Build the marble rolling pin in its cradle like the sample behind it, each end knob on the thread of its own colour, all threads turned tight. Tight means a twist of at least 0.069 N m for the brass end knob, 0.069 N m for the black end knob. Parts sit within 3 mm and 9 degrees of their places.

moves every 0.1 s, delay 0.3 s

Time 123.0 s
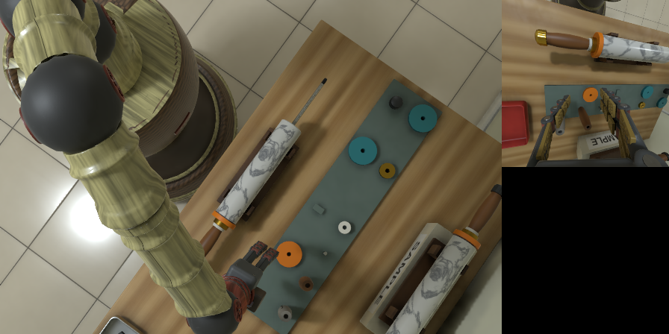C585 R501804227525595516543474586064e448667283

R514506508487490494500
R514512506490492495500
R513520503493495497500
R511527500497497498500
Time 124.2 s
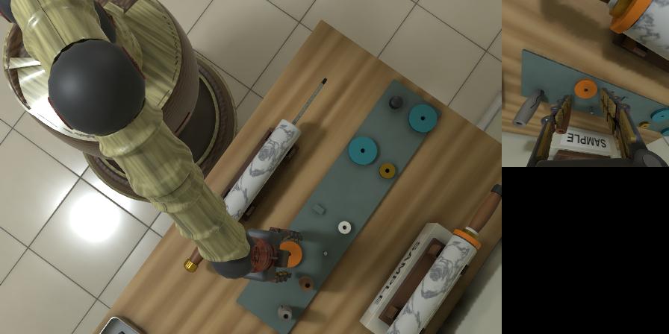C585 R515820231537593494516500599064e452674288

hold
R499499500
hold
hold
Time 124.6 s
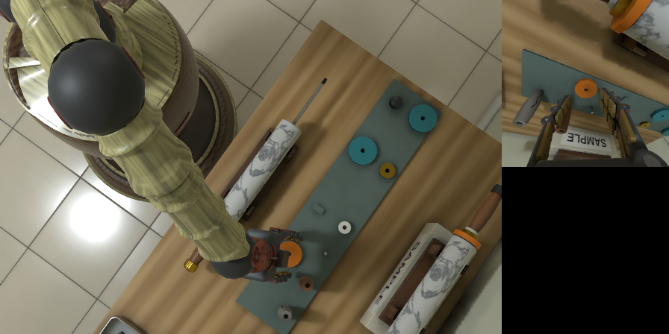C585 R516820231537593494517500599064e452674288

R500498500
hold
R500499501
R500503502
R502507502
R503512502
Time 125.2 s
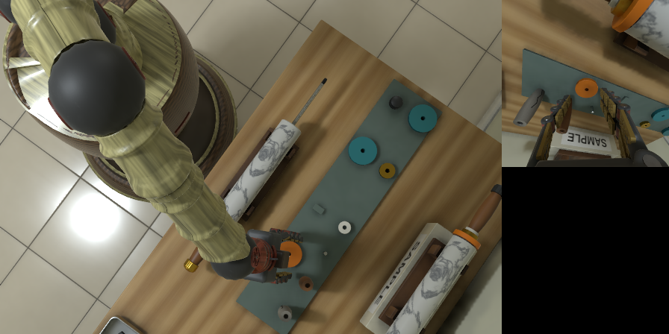C585 R516820231537593494517500599064e452674288

R502515502
R500511502
R500505501
R499501501
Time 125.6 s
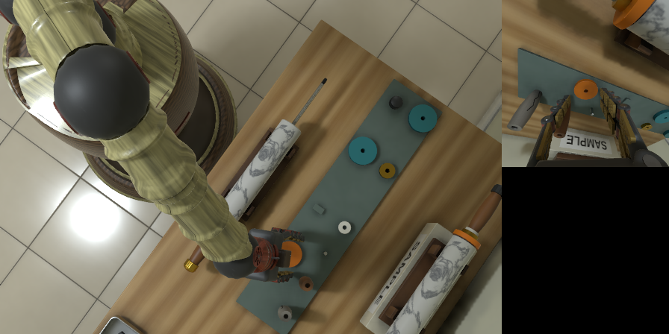C585 R517823231537593494517500599064e454676287

hold
R499500500500500500482
hold
hold
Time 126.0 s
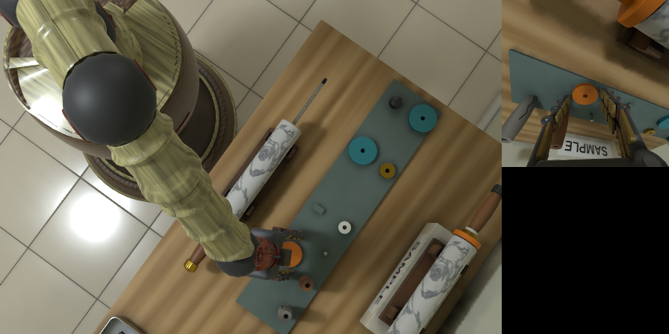C585 R517827231537593494516500599064e455679286

hold
hold
R499500499
hold
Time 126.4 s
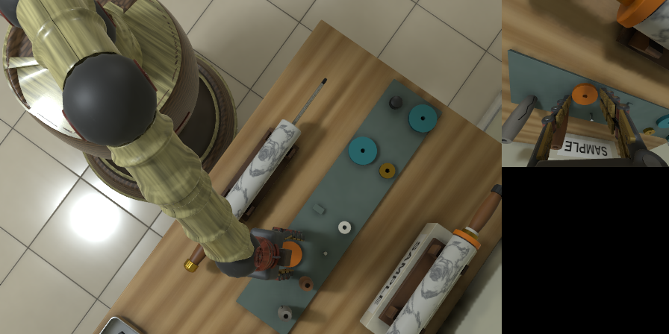C585 R517827232537593495517499599060e455679285

hold
R499500500
hold
hold
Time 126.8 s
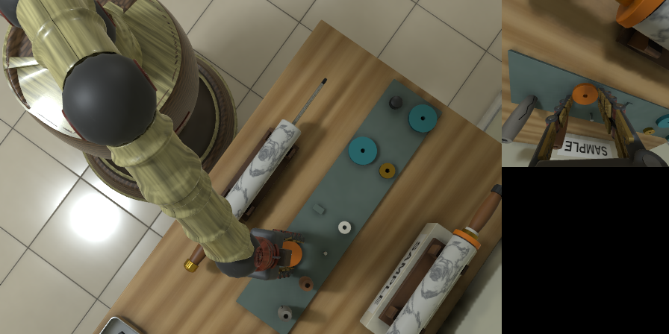C585 R517827231537593495517499599054e455679285

R499494500
R499487500
R500476502499500501500
R501470506499499503500
R504473513497496507500
R507481521496494511500
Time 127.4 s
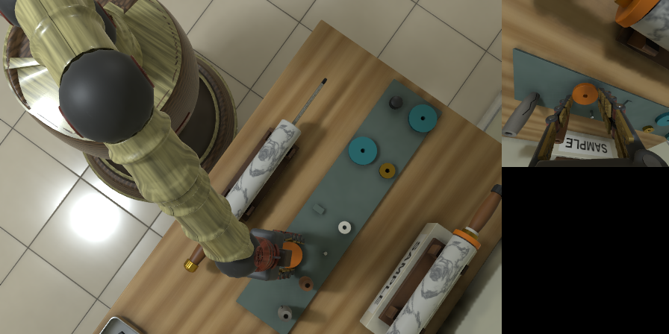C585 R517824231537593494516500599054e454677286

R510487526494492514500
R511489528494491515500
R511490529494491516500
R510490529493491516500
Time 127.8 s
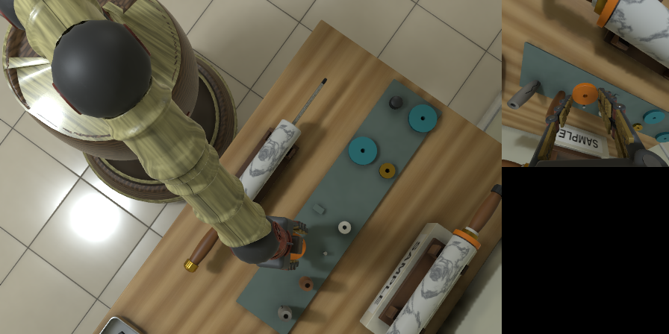C585 R519814237526596491510506599054e456668292

R510489528493491516500
R509490529494491515500
R510491528494491515500
R509492528493491516500
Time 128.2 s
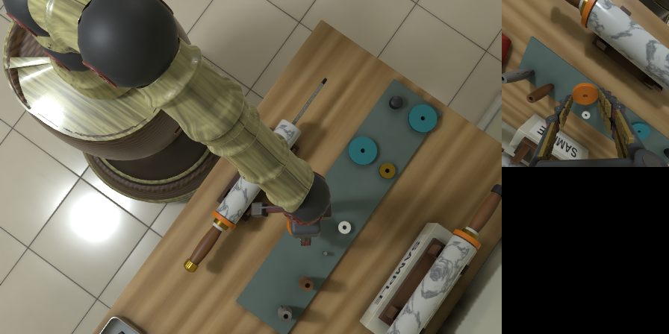C585 R524811249505599484494516598054e463664300

R509491528493492516500
R508492529494492516500
R508492528494491515500
R507493528494491515500
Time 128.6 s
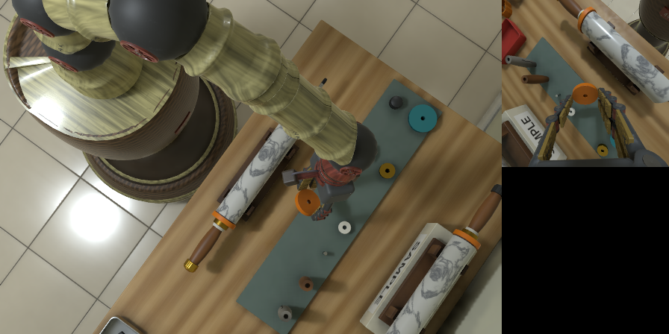C585 R529807261485595473476523594054e471665308

R506493528494491516500
R505494529494491516500
R504495529494492516500
R502496529494492515500
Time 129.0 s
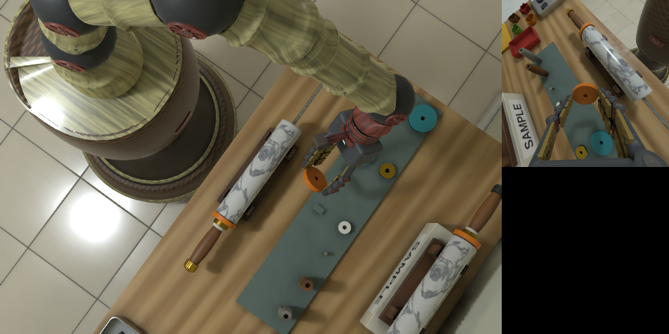C585 R533804273468587462459523588054e481669315

R500497529493491515500
R499498529493491516500
R497500529494491516500
R496501529494491516500
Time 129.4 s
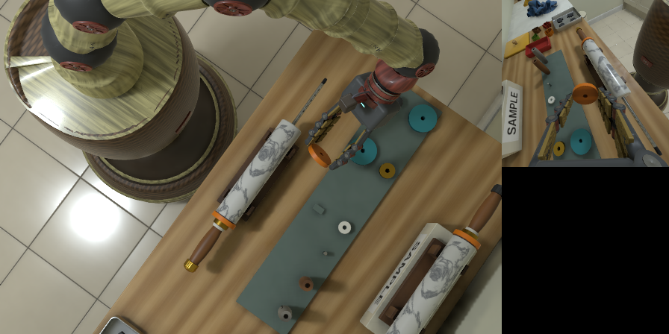C585 R536802286455573449443520580054e492676324

R494501529494492516500
R493501529493492515500
R493501526494492514500
R494501522495493512500
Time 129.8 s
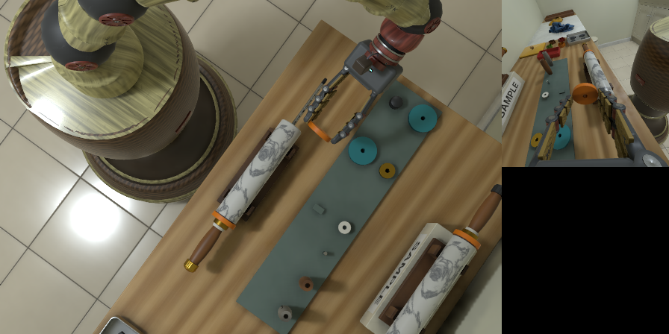C585 R535803299447556436429511569054e501684335

R495500515497496508500
R496500509498498505500
hold
hold
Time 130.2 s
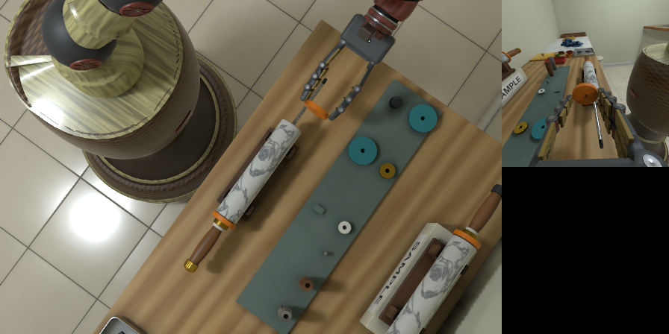C585 R533804309445540427420502561054e507693346

hold
hold
hold
R498498500
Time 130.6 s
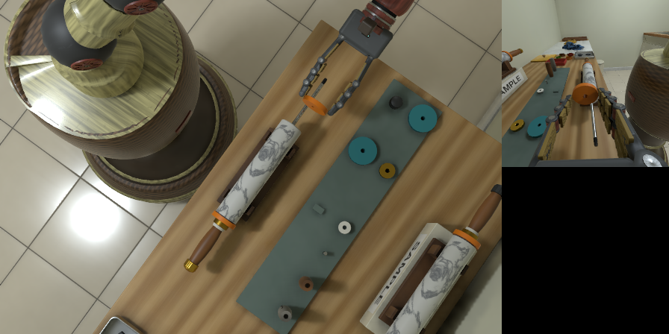C585 R533804311445537426420500560054e508695349

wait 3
R501499506
R504501513
R510503526
R515504535
R518507541
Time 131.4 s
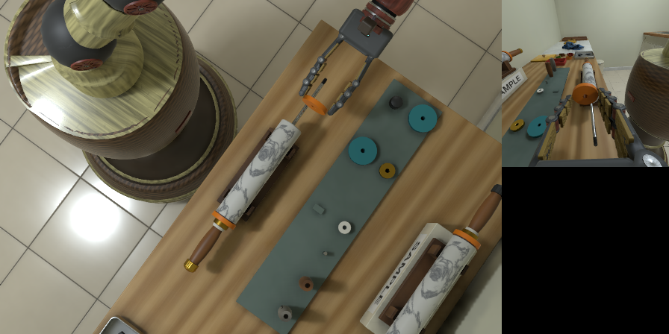C585 R533804312445538426420500560054e508695349

R519509541
R519513538
R519518534
R515520526
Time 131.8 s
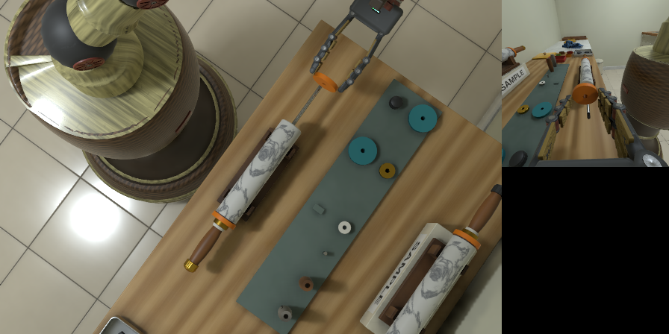C585 R540807325445537426420500560054e511701357

R511519518
R503513506
R496507497
R495502494
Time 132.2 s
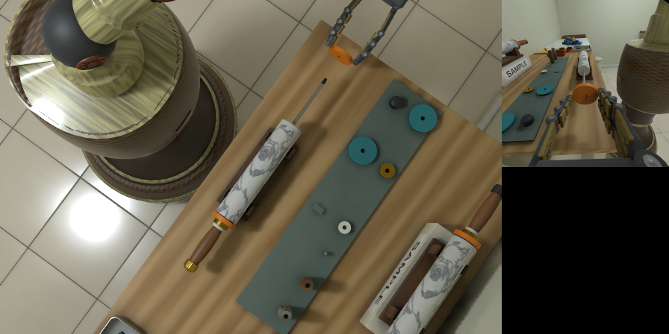C585 R548814340444537426420500560054e516714365

R497499497
hold
hold
hold
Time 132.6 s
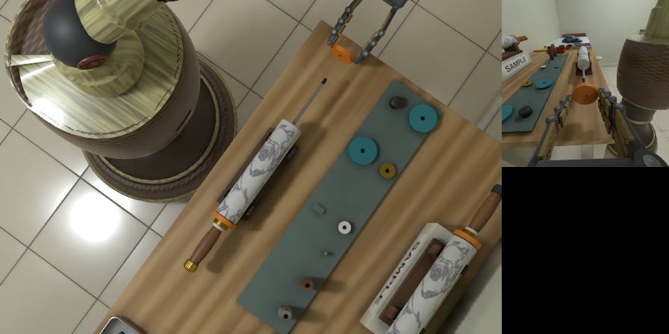C585 R549818341445537426420500560054e517717366

R496499496
R493499491
R488499483
R485499478
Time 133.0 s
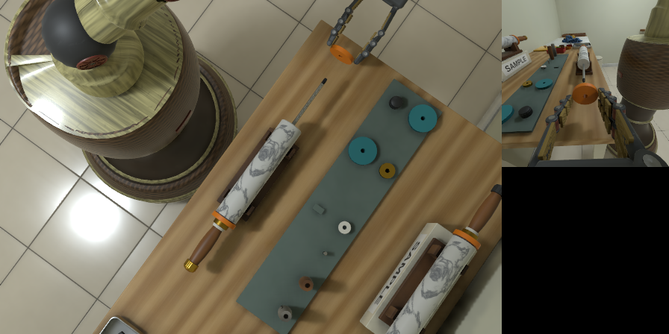C585 R549818341445537426420500560054e517718366

R486499480
R490499486
R493500491
R495501494
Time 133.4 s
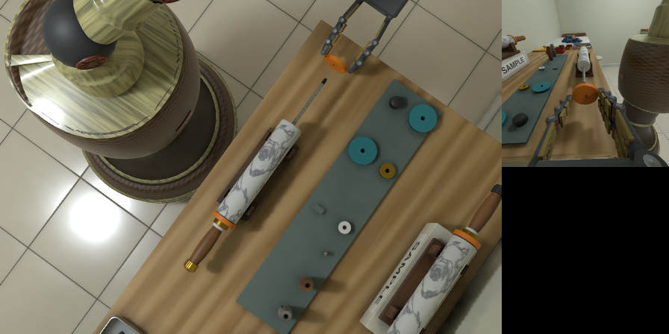C585 R545819335445538426420500560054e516714363

R495501495
R494501494
R494500493
R494498493
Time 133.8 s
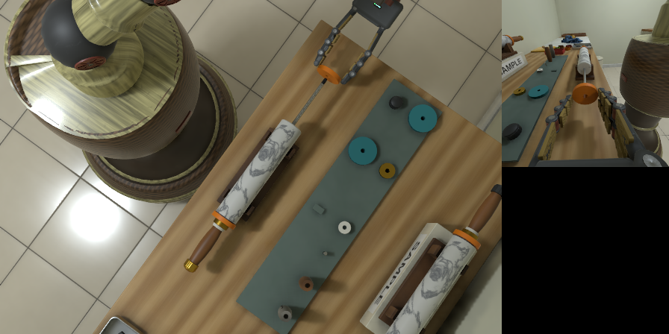C585 R542820330445537426420500560054e516713361

hold
R497498498
hold
hold
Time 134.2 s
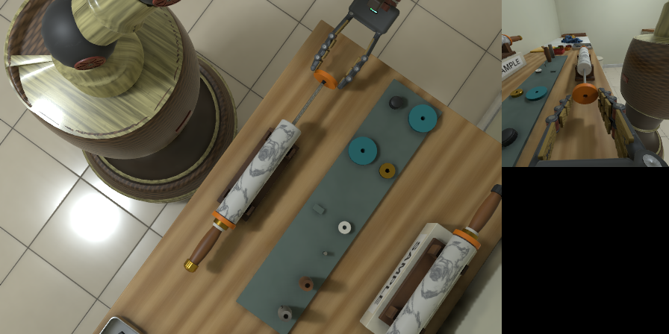C585 R540820328445537426420500560054e516712359

R496498496
R493498491
R488498484
R483498477
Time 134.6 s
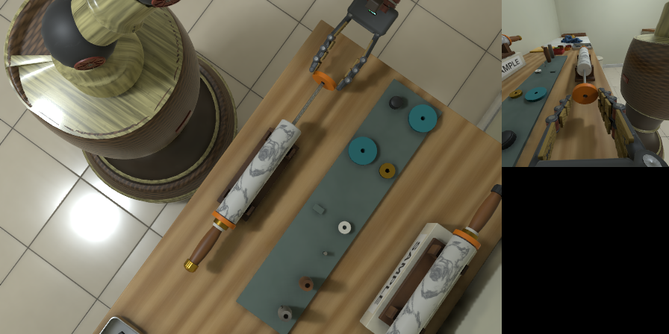C585 R540820327445537426420500560054e515711359

R480498473
R479498472
R479499472
R479498473
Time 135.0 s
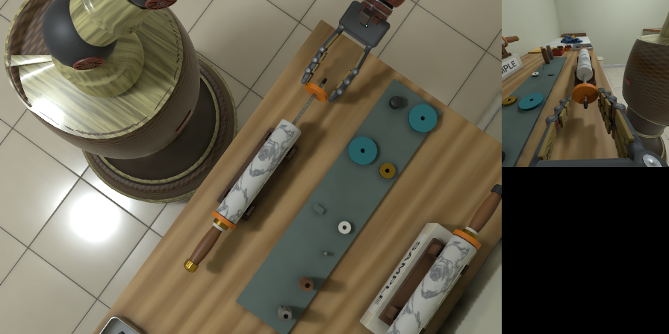C585 R534820319445538426420500560054e514708356

R482498477
R487498482
R492498489
R495499495500500500514
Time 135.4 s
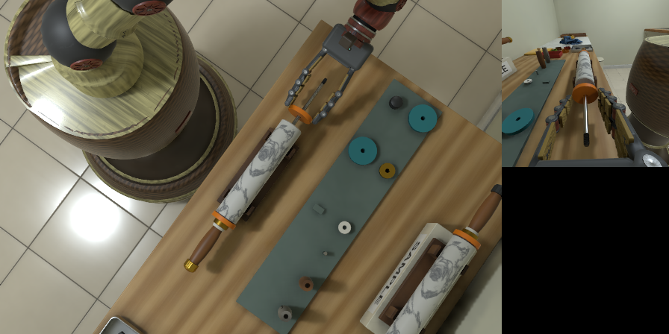C585 R526820308445538426420500560054e512704349

hold
R498499499
hold
R498498499
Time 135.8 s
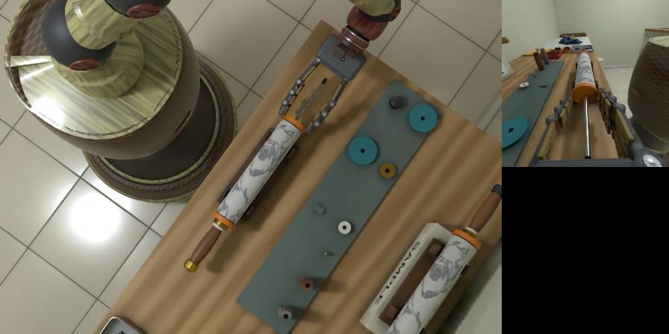C585 R523820304445538426420500560054e511702346

hold
hold
hold
hold
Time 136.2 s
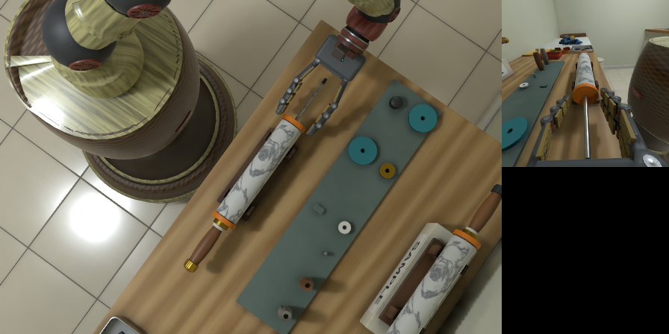C585 R523820304444538426420500560068e511702346

hold
R500492502500500500475
R502485504
R505475507500501499500
R508468508500502498500
R512471505500505494500
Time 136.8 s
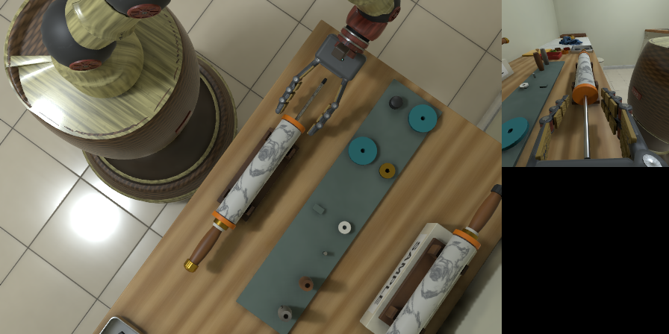C585 R523819304444537426420500560068e511701346

R513480499500508491500
R514489494500510488500
R515493491500512486500
R515494491501512485500
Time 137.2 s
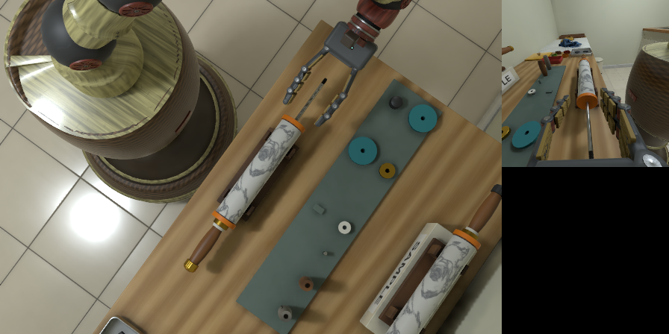C585 R527808307444540428422503562062e507694346

R514494490501512485500
R513494491500512484500
R513494490500512484500
R514494491501512485500
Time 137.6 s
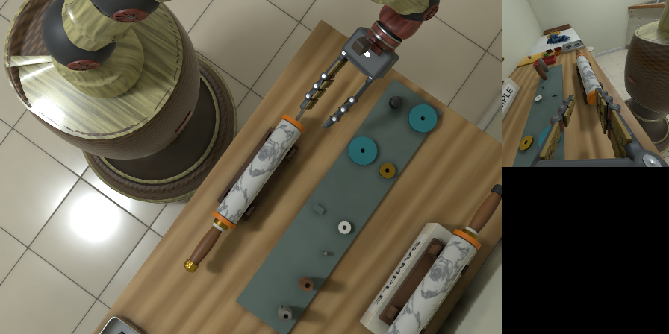C585 R534805304441551437435517574043e506690340

R513494490501512485500
R513494490501512485500
R513494490500512484500
R512495490500512484500
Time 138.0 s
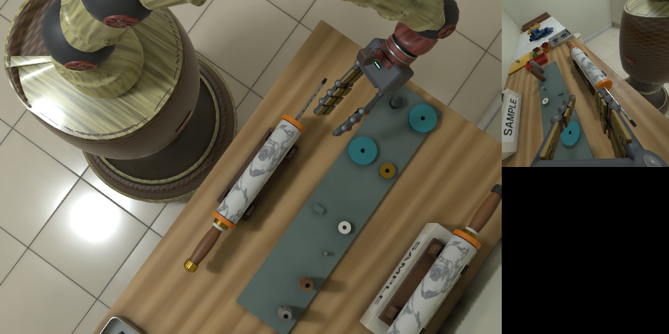C585 R540804300444564448455529584043e503685333

R512495491501512485500
R512496491501512485500
R512497490501512485500
R510498490501512484500
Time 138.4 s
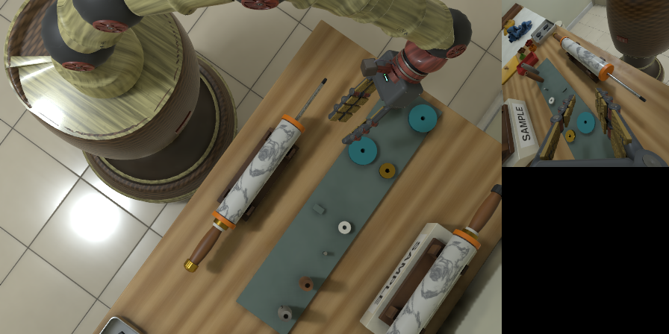C585 R546802296452576457479537590043e499681328

R510499491500512484500
R510499491500512485500
R510500492501512485500
R510501491501512484500
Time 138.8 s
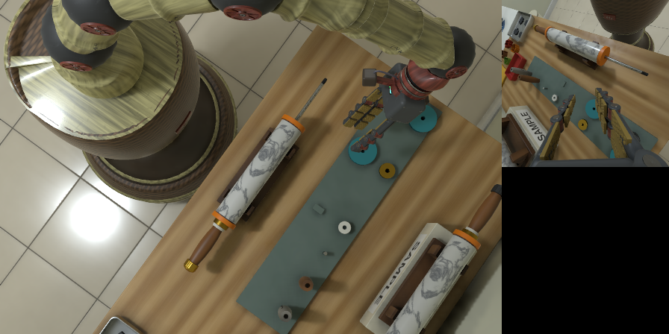C585 R551802291463586466504538593043e494677323

R510501491501512484500
R510501491501512485500
R509501491501512485500
R509503492500512485500
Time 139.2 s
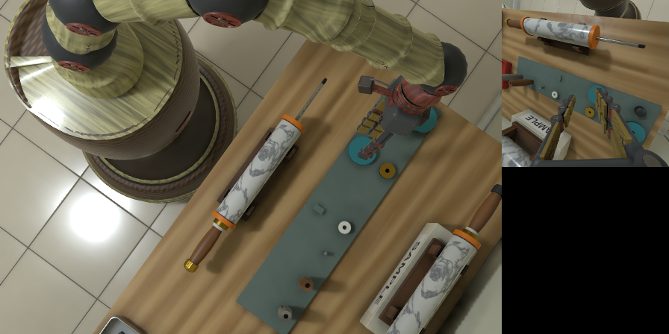C585 R556802288477593472529534590043e489674320

R509502492500513484500
R509502493501512484500
R509502492501512484500
R509502492500512485500
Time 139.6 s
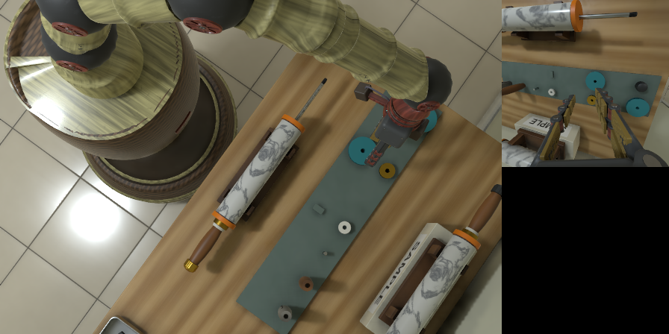C585 R561804284494597475551525582043e484672318

R508505492500511486500
R508510493501509488500
R507516493501507490500
R506524493500504494500
